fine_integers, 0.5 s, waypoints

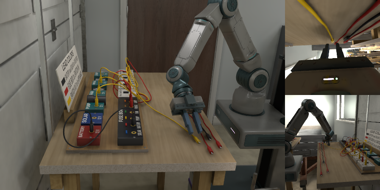R 419 384 814, -16 80 -57, -98 -19 0, 22. Base. Camera 672 1223 1266, -8 -93 -36, -100 7 3
41899,38410,81424,-18265,14975,9471,2175,0,0,0

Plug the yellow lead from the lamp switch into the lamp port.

41741,39535,79309,-18252,14967,9448,2175,-2,0,2
